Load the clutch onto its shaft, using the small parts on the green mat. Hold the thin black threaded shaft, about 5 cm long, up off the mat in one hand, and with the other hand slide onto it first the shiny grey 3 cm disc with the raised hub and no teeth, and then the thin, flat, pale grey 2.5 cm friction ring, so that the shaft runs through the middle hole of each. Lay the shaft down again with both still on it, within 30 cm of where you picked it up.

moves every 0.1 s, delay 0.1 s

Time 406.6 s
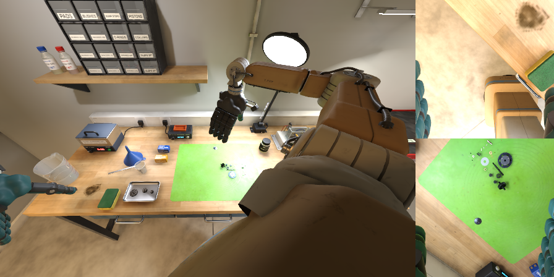C545 R529614386500600499431500428156t500404681i543593684m514593684r486593684l457593684e598546340 L344636294499600500570501572157t500597680i543407683m514407683r486407683l457407683e396588231

R502498497 L501498498
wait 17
Lt500499500i500501500m500501500r500501500l500501500
R501498497500498500500t500506500i500494500m500494500r500494500l500494500 L501498499501501500500t500494500i500506500m500506500r500506500l500506500
R502500497500496500500t500511500i500489500m500489500r500489500l500489500 L503498501503503500500t500488500i500512500m500512500r500512500l500512500
R502503496501494500500t500511500i500489500m500489500r500489500l500489500 L505497503504506501500t500488500i500512500m500512500r500512500l500512500
R503505496501492500500t500510499i500489500m500489500r500489500l500489500 L507496506506508501500t500490500i500511500m500511500r500511500l500511500
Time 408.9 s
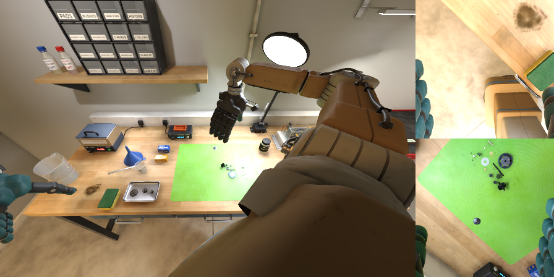C545 R529614386500600499433499426152t500409681i543587684m514587684r486587684l457587684e598546340 L344636295499600502571499570153t500591681i543413684m514413684r486413684l457413684e397589231

R503506495501489500500t500509499i500489500m500489500r500489500l500489500 L509496508508510501500t500490499i500511500m500511500r500511500l500511500
R503508495500486499500t500509499i500490499m500490499r500490499l500490499 L509496509509511501500t500490500i500511500m500511500r500511500l500511500
R503509494500484499500t500510499i500490499m500490499r500490499l500490499 L510495511509513502500t500490500i500511500m500511500r500511500l500511500
R503510495501484500500t500510500i500489500m500489500r500489500l500489500 L511495511510513502500t500490500i500511500m500511500r500511500l500511500
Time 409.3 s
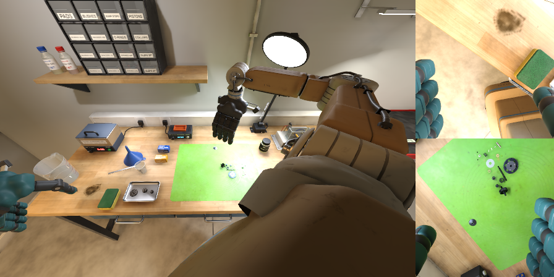C545 R529618385501600500447500415126t500421681i543573684m514573684r486573684l457573684e599549340 L348635299498599513581494558126t500579681i543427684m514427684r486427684l457427684e399593228

R503510494501484500500t500511500i500488500m500488500r500488500l500488500 L513494511510513501500t500490500i500511500m500511500r500511500l500511500
R503510493500484499500t500511500i500488500m500488500r500488500l500488500 L514494510510514501500t500490500i500511500m500511500r500511500l500511500
R502511493500484499500t500511500i500488500m500488500r500488500l500488500 L514494510510514502500t500490500i500511500m500511500r500511500l500511500
R502511494501484500500t500511500i500488500m500488500r500488500l500488500 L514495510510514502500t500490500i500511500m500511500r500511500l500511500
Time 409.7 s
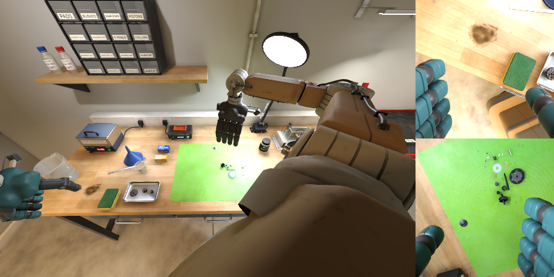C545 R530623383502600500470501405102t500432681i543559684m514559684r486559684l457559684e599554338 L353633305499596527592490539102t500568681i543441684m514441684r486441684l457441684e401598225

R503510494500484500500t500511500i500488500m500488500r500488500l500488500 L515495511510514502500t500490500i500511500m500511500r500511500l500511500
R503510494500484500500t500511500i500488500m500488500r500488500l500488500 L516495510510513502500t500490500i500512500m500512500r500512500l500512500
R502511493500484500500t500511500i500488500m500488500r500488500l500488500 L516495510510513501500t500490500i500512500m500512500r500512500l500512500
R503511493500484499500t500511500i500488500m500488500r500488500l500488500 L515495511510514501500t500489500i500512500m500512500r500512500l500512500
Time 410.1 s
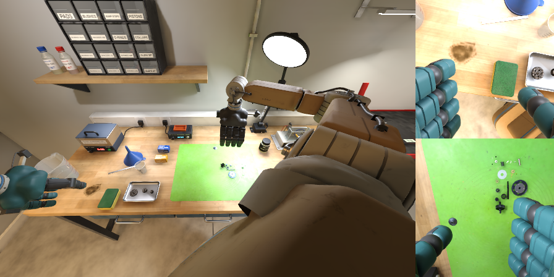C545 R531629381502600501495501400076t500443681i543545684m514545684r486545684l457545684e600559337 L360631311503591541598489517079t500558681i543454684m514454684r486454684l457454684e404602222

R502510492500484499500t500512500i500495500m500495500r500495500l500495500 L515496512509514501500t500489499i500513499m500513499r500513499l500513499
R502510492500484500500t500512500i500495500m500495500r500495500l500495500 L516497512509514501500t500489499i500513499m500513499r500513499l500513499
R502511493500484500500t500512500 L516497513510514501500t500488500i500513500m500513500r500513500l500513500
R502511493500484500500t500505498i500495499m500495499r500495499l500495499 L516496513510514501500t500488500i500512500m500512500r500512500l500512500
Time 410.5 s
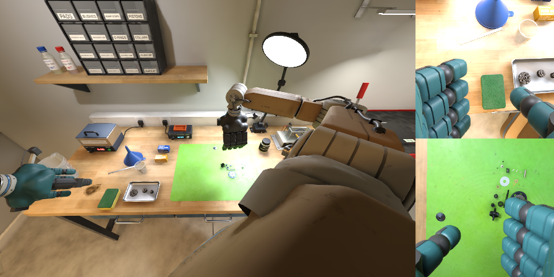C545 R531635379502600501520500402055t500455681i543536684m514536684r486536684l457536684e600564335 L366630317511585552599491493052t500547681i543469683m514469683r486469683l457469683e406604221

R502511492500484500500t500502500i500499500m500499500r500499500l500499500 L516496513510514501500t500488500i500510500m500510500r500510500l500510500
R502511492500484500500t500503500i500499500m500499500r500499500l500499500 L515496513511513502500t500487500i500505500m500505500r500505500l500505500
R502511492500484500500t500511498i500497499m500497499r500497499l500497499 L515495513512512502500t500487500i500503500m500503500r500503500l500503500
R502511491500484500500t500502500i500501500m500501500r500501500l500501500 L515494514512512501500t500487500
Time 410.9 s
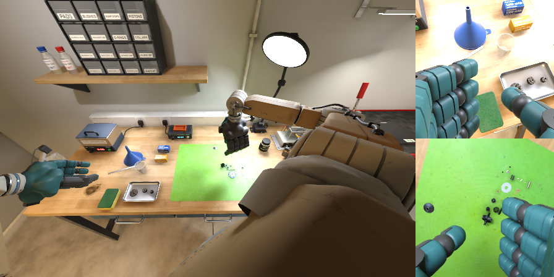C545 R532641376502600501544500410046t500461680i543532683m514532683r486532683l457532683e601569332 L374629324521577560596496471027t500535681i543482683m514482683r486482683l457482683e407605221

R502511491500484500500t500501500 L514495514512512501500t500498499i500502500m500502500r500502500l500502500
R502512491500484500500 L514495514512512502500t500491497i500505499m500505499r500505499l500505499
R502512492500484500500 L514494514513511502500t500495500i500501500m500501500r500501500l500501500
R502512491500484500500 L514493514514510502500t500494498i500502499m500502499r500502499l500502499
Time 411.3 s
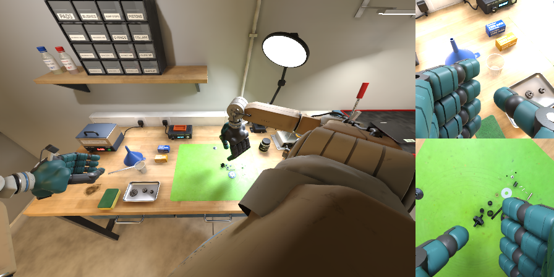C545 R533647373502600501565500424042t500464680i543533683m514533683r486533683l457533683e601574328 L380627332532566568588505454016t500525680i543484683m514484683r486484683l457484683e408605223

R502512490500484500500 L513493513514509502500t500488495i500504498m500504498r500504498l500504498
R501511491500484500500 L512493513514508502500t500499501i500498501m500498501r500498501l500498501
R501512491499484500500 L510493513515507503500t500498500i500499500m500499500r500499500l500499500
R502512491499484500500 L509494513516506503500t500495499i500501500m500501500r500501500l500501500
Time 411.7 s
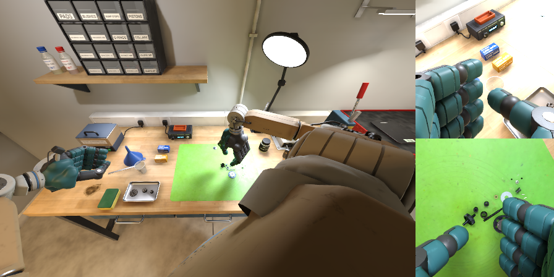C545 R533653370501600501582500443043t500464680i543533683m514533683r486533683l457533683e602580324 L386625339540552575580519444005t500517678i543487682m514487682r486487682l457487682e410606224

R502512490500484500500 L509494512516505503500t500502502i500498501m500498501r500498501l500498501
R502512489500484500500 L508493511516504503500
R501512490500484500500 L506493510516503504500
R501511491499486500500 L505494509516502504500
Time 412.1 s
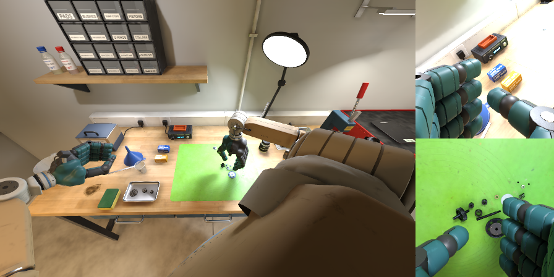C545 R534659366501600501594499465043t500464680i543533683m514533683r486533683l457533683e601586320 L390622345545535582574537444008t500518679i543485683m514485683r486485683l457485683e412606225

R501509492499488500500 L504494508516500504500i500499500m500499500r500499500l500499500
R501507493500490500500 L502494508516498505500
R501505494500493500500 L500493506516497506500
R501502496500496500500 L498492505516496506500
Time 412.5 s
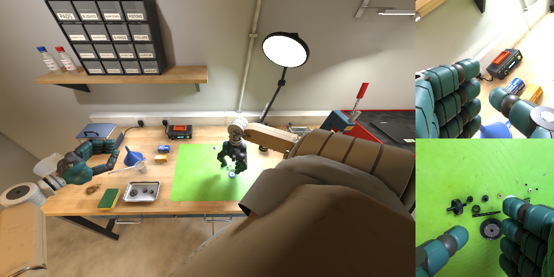C545 R534665363501600500599499484043t500464680i543533683m514533683r486533683l457533683e601590316 L391620350544518588570555454011t500519680i543483684m514483684r486483684l457483684e414607226

L497492504515494506500
L496492503514493506500
L494491501514493507500
L492491501513492507500
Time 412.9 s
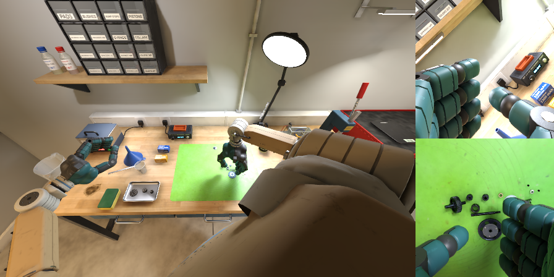C545 R534666363501600500599499488043t500464680i543533683m514533683r486533683l457533683e601591315 L390617353536501593567570474011t500520680i543483684m514483684r486483684l457483684e418610226

L490492500512490507500
L490492499511489507500
L489493498510489507500
L489494498509490507500
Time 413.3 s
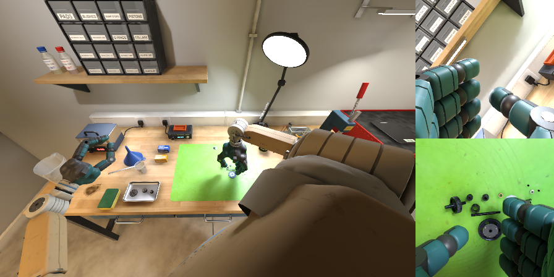C545 R534666363501600500599499488043t500464680i543533683m514533683r486533683l457533683e601591315 L385614354523486596560580497011t500520680i543483684m514483684r486483684l457483684e421612225

L490496497507491506500
L492497497506492504500
L494497497504494503500
L496497497502496502500
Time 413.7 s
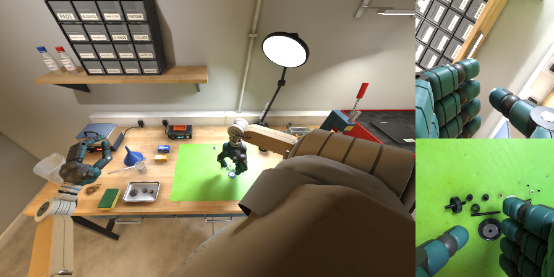C545 R534666363501600500599499488043t500464680i543533683m514533683r486533683l457533683e600591315 L380612353512477597551585514011t500520680i543483684m514483684r486483684l457483684e423613224

L499497498501498501500
L500497498501499500500
hold
hold
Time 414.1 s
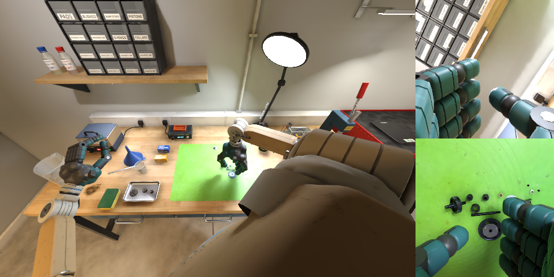C545 R534666363501600500599499488043t500464680i543533683m514533683r486533683l457533683e600591315 L379612353508475597549585518011t500520680i543483684m514483684r486483684l457483684e424613224

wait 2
R500498498
R500497497 L501496497
L501496496
R501497498
hold
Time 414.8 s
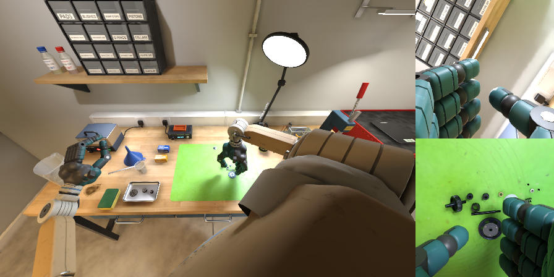C545 R534665362501600500599499488043t500464680i543533683m514533683r486533683l457533683e601591315 L379612353508475597549585518011t500520680i543483684m514483684r486483684l457483684e424614224

hold
R500502499
R501506499
R502512499
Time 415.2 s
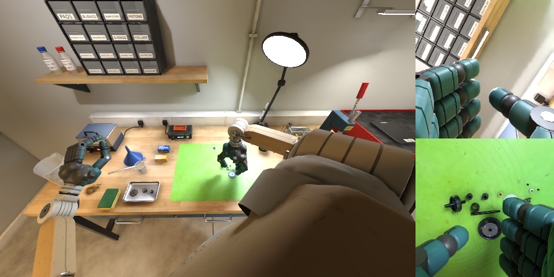C545 R534666362501600500599499488043t500464680i543533683m514533683r486533683l457533683e600592315 L379612353508475597549585518011t500520680i543483684m514483684r486483684l457483684e424614224

R503515499
R502514499
R502511499500501500500
R501507498
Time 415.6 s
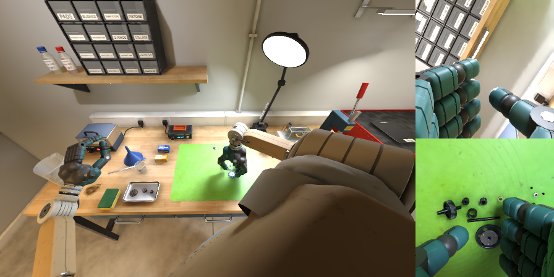C545 R535672363501600500599499488043t500464680i543533683m514533683r486533683l457533683e598596311 L379612353508475597549585518011t500520680i543483684m514483684r486483684l457483684e424614224

R500503499
R500500499501500500500
hold
hold
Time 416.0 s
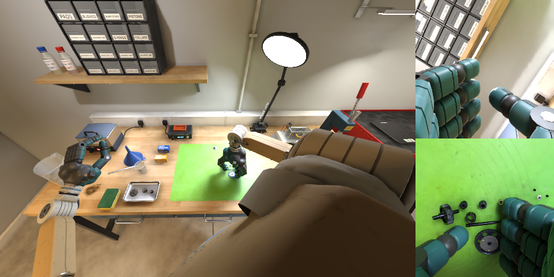C545 R535675363501600500599499487043t500464680i543533683m514533683r486533683l457533683e597598310 L379612353508475597549585518011t500520680i543483684m514483684r486483684l457483684e424614224

hold
R500499498t500506499i500498500m500498500r500498500l500498500
Rt500502500
R500499498t500505499
R500499498t500513497i500494499m500494499r500494499l500494499
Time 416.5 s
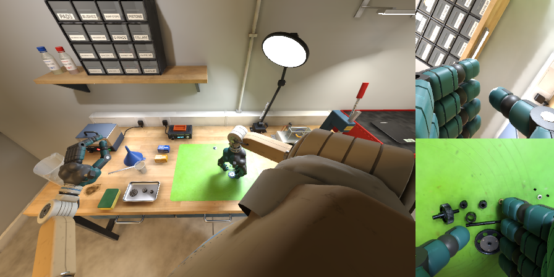C545 R535675362501600500599499487039t500466680i543532683m514532683r486532683l457532683e597598310 L379612353508475597549585518011t500520680i543483684m514483684r486483684l457483684e424614224

R500500499t500501500i500499500m500499500r500499500l500499500
R500501499t500508498i500496499m500496499r500496499l500496499
R500502499t500495502i500501501m500501501r500501501l500501501
hold
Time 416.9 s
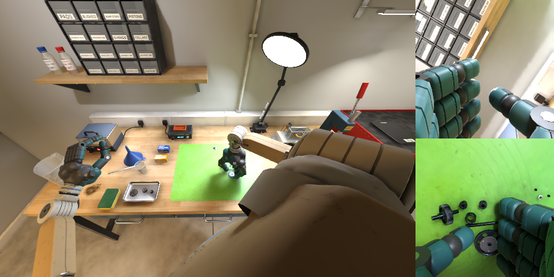C545 R535676362501600500599499487031t500472679i543529683m514529683r486529683l457529683e597599309 L379612353508475597549585518011t500520680i543483684m514483684r486483684l457483684e424614224

hold
hold
hold
R501498499
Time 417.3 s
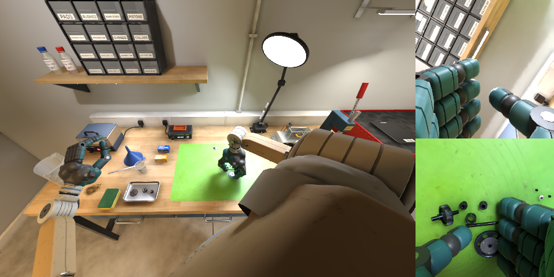C545 R535676363501600500599499487035t500468680i543529684m514529684r486529684l457529684e597599309 L379612353508475597549585518011t500520680i543483684m514483684r486483684l457483684e424614224

R501497500
hold
hold
Rt500502500i500497500m500497500r500497500l500497500
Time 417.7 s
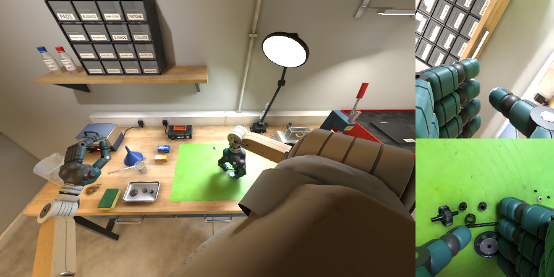C545 R536676363501600500599499487036t500468680i543530684m514530684r486530684l457530684e597599310 L379612353508475597549585518011t500520680i543483684m514483684r486483684l457483684e424614224

Rt500504499i500498499m500498499r500498499l500498499
Rt500508498i500496499m500496499r500496499l500496499
R500498499t500515495i500494498m500494498r500494498l500494498
Rt500518494i500492498m500492498r500492498l500492498
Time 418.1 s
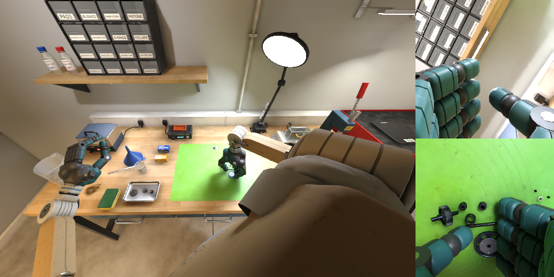C545 R535676363501600500599499487031t500471680i543527683m514527683r486527683l457527683e597599310 L379612353508475597549585518011t500520680i543483684m514483684r486483684l457483684e424614224

Ri500493498m500493498r500493498l500493498
Rt500509497i500495499m500495499r500495499l500495499
Rt500504499i500497500m500497500r500497500l500497500
Rt500488505i500503502m500503502r500503502l500503502
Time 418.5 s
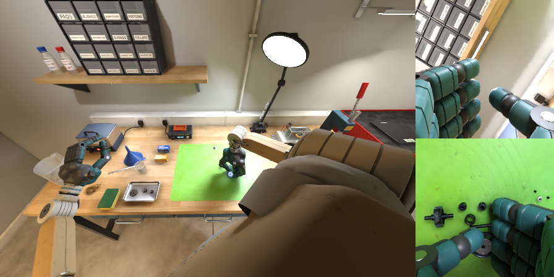C545 R535676363501600500599499487008t500486675i543520681m514520681r486520681l457520681e597599310 L379612353508475597549585518011t500520680i543483684m514483684r486483684l457483684e424614224

hold
hold
Rt500493503i500503501
Rt500494503i500501501
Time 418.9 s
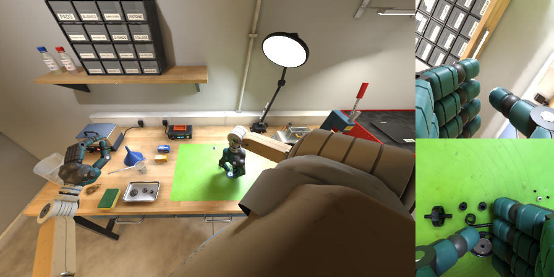C545 R535676363501600500599499487018t500478679i543522683m514522683r486522683l457522683e597599310 L379612353508475597549585518011t500520680i543483684m514483684r486483684l457483684e424614224

Rt500497501
Rt500499500
hold
hold
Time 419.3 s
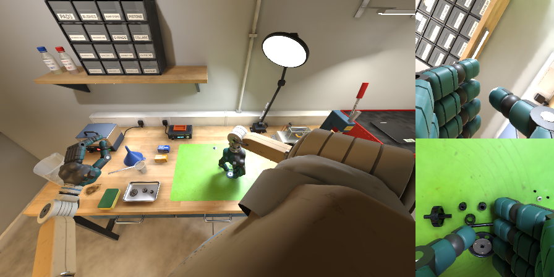C545 R535676363501600500599499487023t500474681i543522683m514522683r486522683l457522683e597599310 L379612353508475597549585518011t500520680i543483684m514483684r486483684l457483684e424614224

R500498499
R500496499
R500494499
R500492498
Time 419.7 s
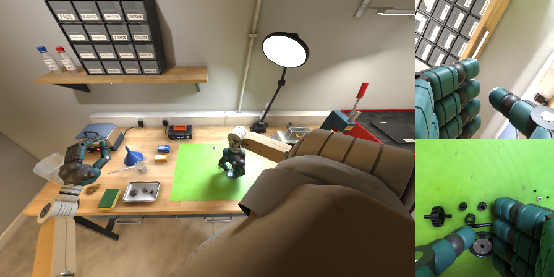C545 R535676363501600500599499487023t500474680i543523683m514523683r486523683l457523683e597599310 L379612353508475597549585518011t500520680i543483684m514483684r486483684l457483684e424614224

R500489498
R501485498
R501485499
R500488498
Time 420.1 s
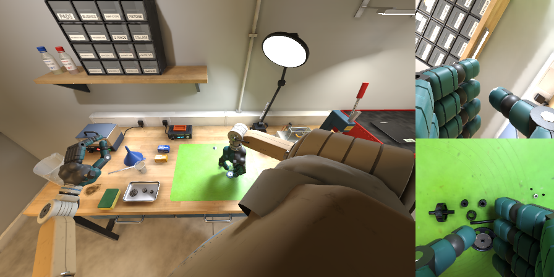C545 R535671363501600500599499487023t500474680i543523683m514523683r486523683l457523683e599595312 L379612353508475597549585518011t500520680i543483684m514483684r486483684l457483684e424614224

R500493498
hold
hold
Rt500497500i500503500m500503500r500503500l500503500
Rt500491500i500509500m500509500r500509500l500509500
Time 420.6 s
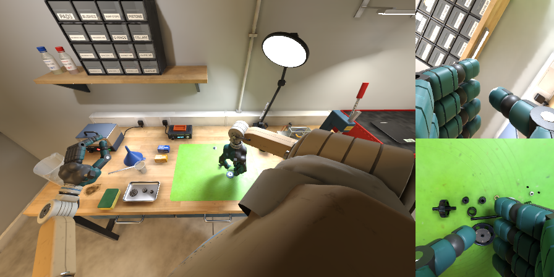C545 R535669363501600500599499487023t500474680i543523683m514523683r486523683l457523683e600593313 L379612353508475597549585518011t500520680i543483684m514483684r486483684l457483684e424614224

hold
hold
hold
hold
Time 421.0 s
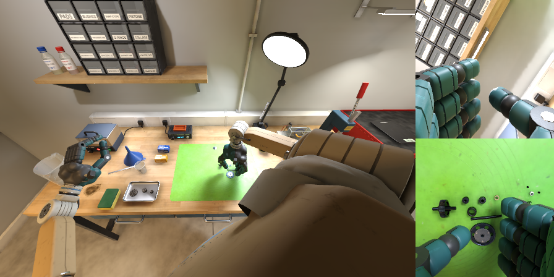C545 R535669363501600500599499487039t500466680i543531683m514531683r486531683l457531683e600593313 L379612353508475597549585518011t500520680i543483684m514483684r486483684l457483684e424614224

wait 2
R502502498t500502500
R503507498t500505499i500498500m500498500r500498500l500498500
R503510497500501500500t500502500i500499500m500499500r500499500l500499500
R502511497t500505499i500498500m500498500r500498500l500498500
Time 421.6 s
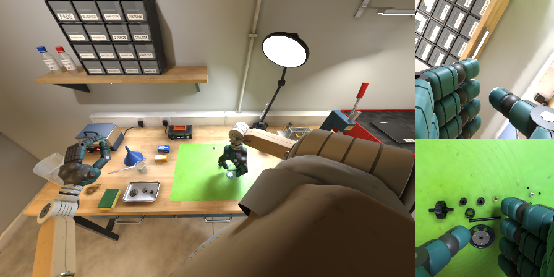C545 R536671363501600500599499487038t500467680i543531683m514531683r486531683l457531683e600594312 L379612353508475597549585518011t500520680i543483684m514483684r486483684l457483684e424614224

R502508498t500499500i500499500m500499500r500499500l500499500
R500504498
hold
R500499499
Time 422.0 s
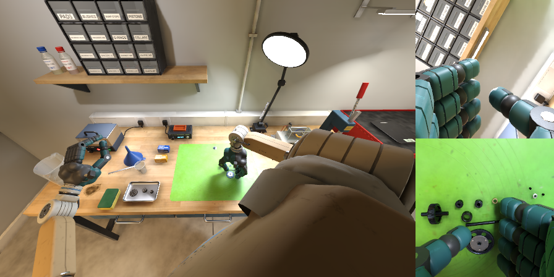C545 R536675362501600500599499486036t500468680i543530683m514530683r486530683l457530683e599597310 L379612353508475597549585518011t500520680i543483684m514483684r486483684l457483684e424614224

hold
hold
R499500496
R498502494
R499503495
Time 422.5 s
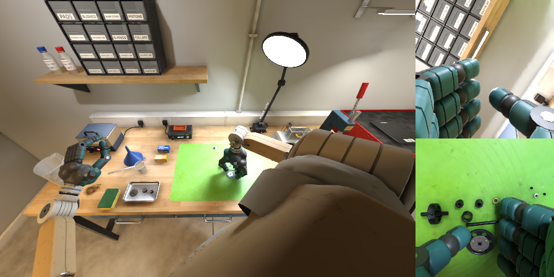C545 R536676362501600500599499486037t500467680i543530683m514530683r486530683l457530683e598598309 L379612353508475597549585518011t500520680i543483684m514483684r486483684l457483684e424614224

R499503497
R500503498i500501500m500501500r500501500l500501500
R500505498
R501507498t500499501
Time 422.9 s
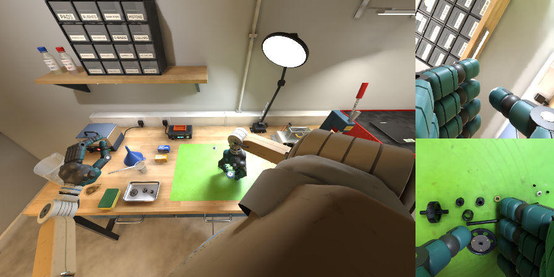C545 R536677361501600501599499486036t500468680i543530683m514530683r486530683l457530683e598599308 L379612353508475597549585518011t500520680i543483684m514483684r486483684l457483684e424614224

R501508498t500498501
hold
hold
R501505498t500493501i500503500m500503500r500503500l500503500
